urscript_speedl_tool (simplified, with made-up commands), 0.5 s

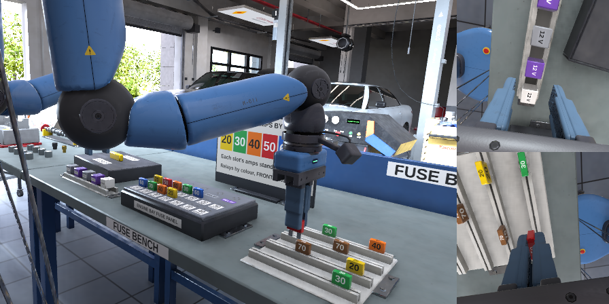R 129 212 561, 1 100 0, -65 1 -76, 8. L -382 193 1004, 0 100 0, 65 0 76, 44. Base. Camera 1176, 1 18 98, 100 -5 0

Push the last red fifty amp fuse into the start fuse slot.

right: speedl(in_tool([-0.223, -0.017, -0.025, 0.00, 0.00, 0.00]), a=5)
right: rq_move(255)
left: speedl(in_tool([0.000, 0.000, 0.000, 0.00, 0.00, 0.00]), a=5)
left: rq_move(136)
set_base([0.000, 0.000, 0.000])
